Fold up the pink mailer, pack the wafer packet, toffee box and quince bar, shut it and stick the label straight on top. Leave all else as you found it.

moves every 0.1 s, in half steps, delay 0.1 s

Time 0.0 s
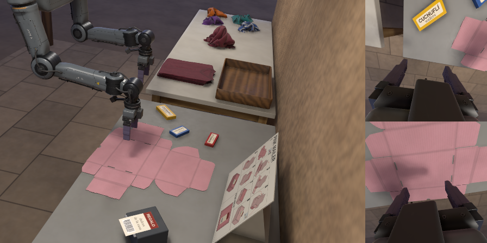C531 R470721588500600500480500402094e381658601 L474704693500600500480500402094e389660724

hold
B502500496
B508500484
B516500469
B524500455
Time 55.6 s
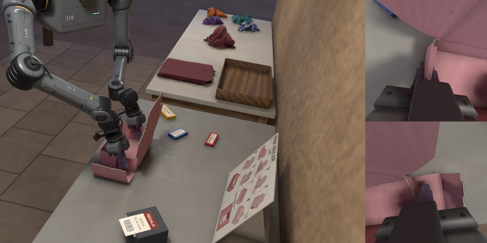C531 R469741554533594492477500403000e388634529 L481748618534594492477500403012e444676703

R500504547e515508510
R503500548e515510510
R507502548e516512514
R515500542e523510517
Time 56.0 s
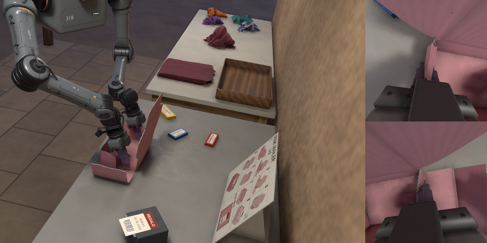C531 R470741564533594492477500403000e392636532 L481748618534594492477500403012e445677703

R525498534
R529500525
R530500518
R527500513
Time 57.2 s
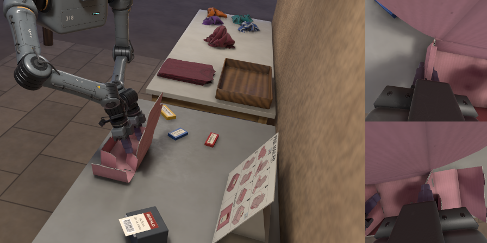C531 R467727562530595493477500403000e391631528 L481748618534594492477500403012e445677703

R434474440505500518500e459466469
R439490439505500518500e465472476
R463498463e480486488
R487500489500500504500
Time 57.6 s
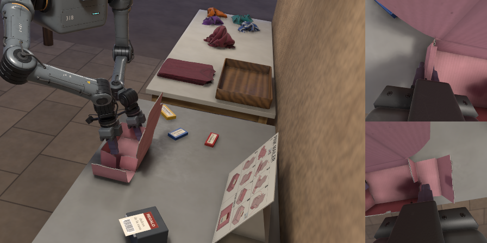C531 R457725552521598495477500403000e383625523 L481748618533594492477500403012e444676703

hold
hold
R475522513504498516500 L500502500500500500506
R452546525507498530500
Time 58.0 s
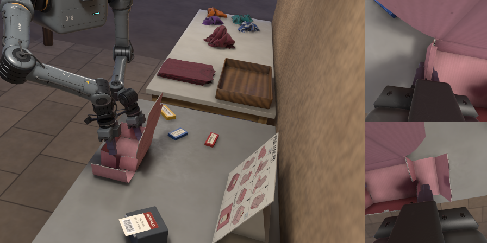C531 R453728554513599497478500402000e385626524 L481748618534594492477500403012e445676703

R462564527506500529500
R483570520504500520500
R504552525 L500500500498500496500
R521524532 L501500502498500492500
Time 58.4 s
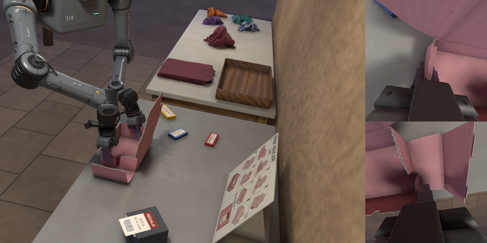C531 R451740559500600500478500402000e393633530 L481748618534594492477500403013e445676703

R523508535502500504500 L500500500497500490500
R519502533502500508500 L500502500497500490500
R510500536 L498506501
R499500541e518504513 L498510501
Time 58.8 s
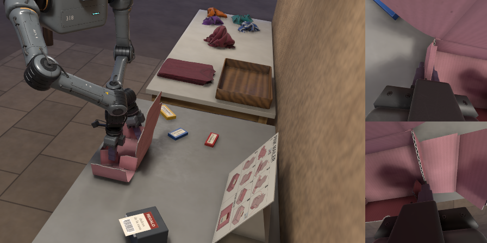C531 R455741566497600501478500402000e400636536 L481748618538592491477500403013e446676703

R488500542 L498514501
R484500538 L496516502
R479500529 L496518502
R477502521 L496520502
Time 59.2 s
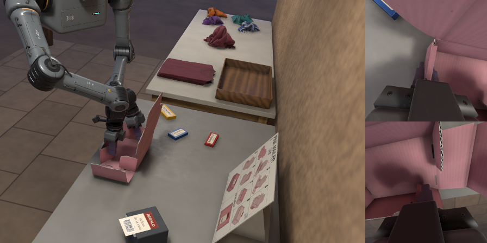C531 R452741575497600501478500402000e400637537 L481748618538592491477500403013e445676703

R481502512
R489498506
R501486493499500498500
R511470483500500496500
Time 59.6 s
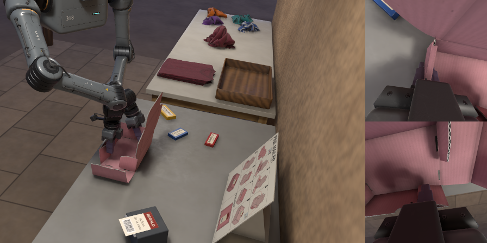C531 R451740576497600500478500402000e399637536 L481748618538592491477500403013e445676703

R516452471497500490500
R517440459497500486500
R515440438497500481500e459456456
R513450417496500480500
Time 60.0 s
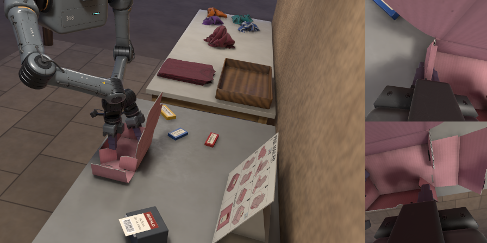C531 R455728567508600498478500402000e393630529 L481748618538592491477500403013e445676703

R506464400494500480500
R501478398495500482500
R497490434
R497496477
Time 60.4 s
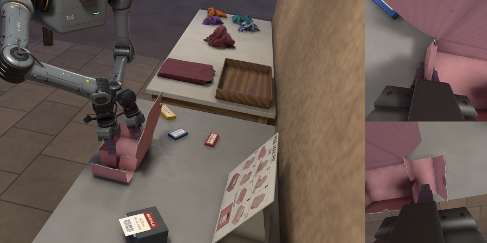C531 R456722547520598496478500402000e381624522 L481748618538592491478500403013e445676703

hold
hold
hold
hold
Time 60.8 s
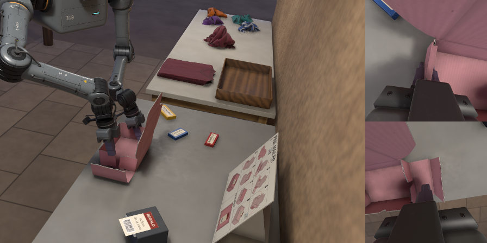C531 R456722547520598495478500402000e381623522 L481748618538592491478500403013e445676703

R496502500
R494502501
hold
hold
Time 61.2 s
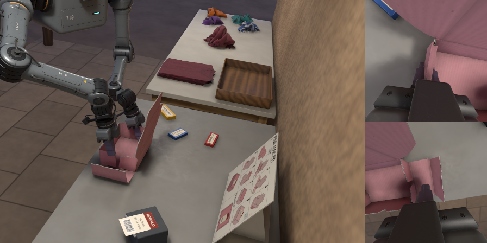C531 R456722547520598495478500402000e380624521 L481748618538592491478500403013e445676703

hold
R507502526502502508536
R516506552505502518500
R521512566506500524500e592514538
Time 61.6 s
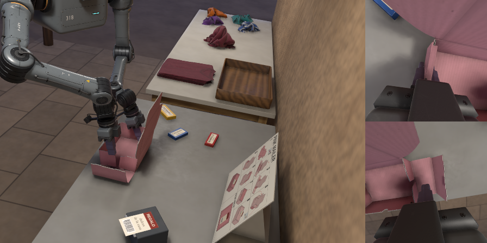C531 R459723555512599498478500403010e387625524 L481748618538592491478500403013e445676703

R514522561505500527500e590514543
R508536541505500518500e562520540
R501552520502500508500e530528532
R497564506500500504496e516528526
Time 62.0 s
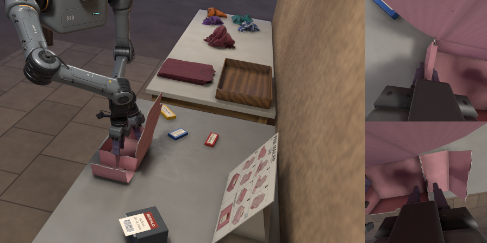C531 R461733563500600500478500403036e401630533 L481748618538592491478500403013e445676703

R496566502501500502486
R497556499
R493544499499500498465
R498524501
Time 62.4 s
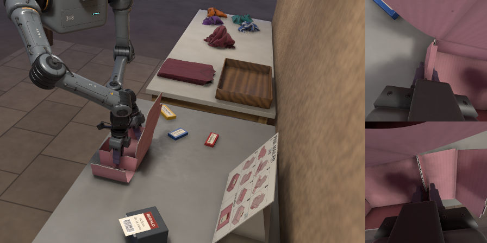C531 R461744563500600500478500403007e402635537 L481748618538592491478500403013e445676703

R497510499
hold
hold
R497512499
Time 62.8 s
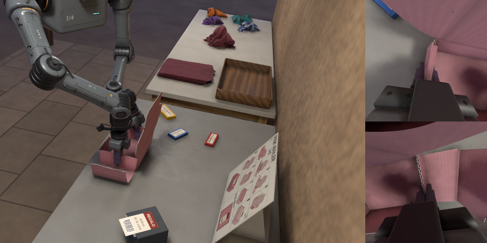C531 R461744563500600500478500403006e402636537 L481749618538592491478500403013e445676703

R497518499
R497524499
R496528500 L496518502500502496506
R496528500 L496516502
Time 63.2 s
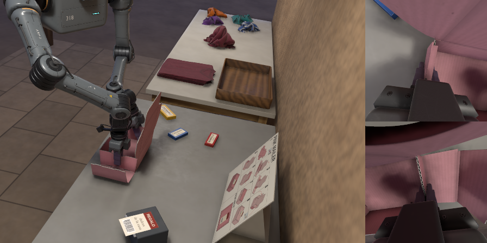C531 R461745563501600500478500403007e402636538 L481749618538592492478500403014e445676703

R494528501
R493528499
R492524502
R492520502
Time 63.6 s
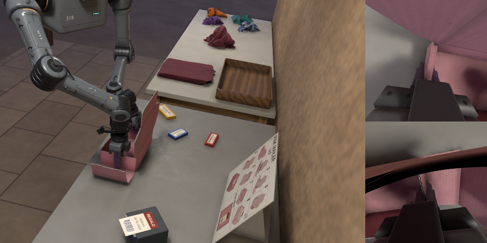C531 R461747562501600500478500403007e403637538 L481749618538592492478500403014e445676703

hold
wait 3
R492510502 L496516502498502496490
R494504501501500502525
hold
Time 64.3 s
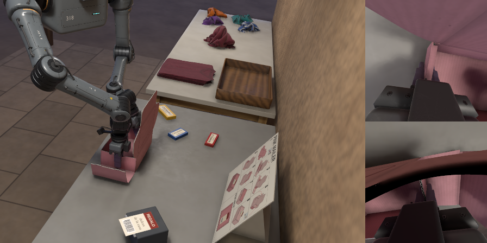C531 R461747563501600500478500403006e403637539 L481749618538592491477500403013e445677703

hold
hold
hold
R497500499 L496516502500500496500
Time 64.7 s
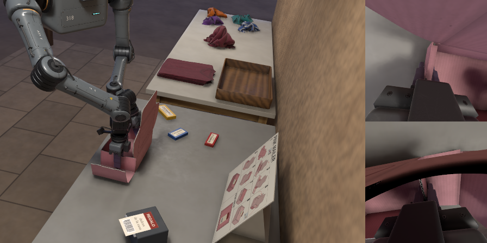C531 R461747563500600500478500403031e403638539 L481749618538592491477500403013e445676703

hold
hold
R496496500
R496468500
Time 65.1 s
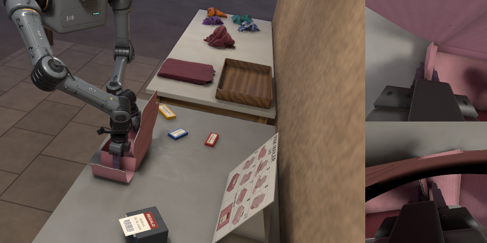C531 R461747563500600500478500403031e403637539 L481749618538592491477500403013e445676703

R497436499e498466474
R499416498 L496512502
R496412497503500501469 L496510502
R488424486515500494500 L496506502
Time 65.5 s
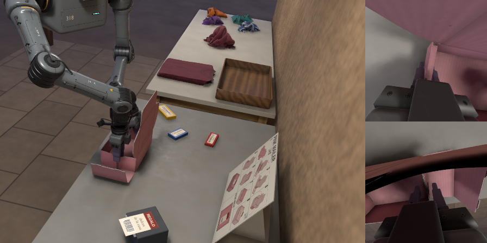C531 R461732562501600500478501403031e401629532 L481749618538592491477500403013e445676703

R484442465527500488500 L496504502
R471468427538502482500
R466486396546502480500
R460504381549502481500
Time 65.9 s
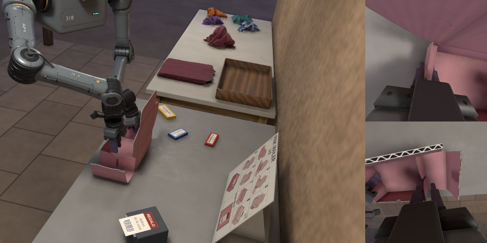C531 R456721548512596527478529407003e381624522 L481749618538592491477500403013e445676703

R466520387547502482500e472498494
R475534418538502487500e521504505
R486540448531502490500e553512515
R490544464529500494500e578522533
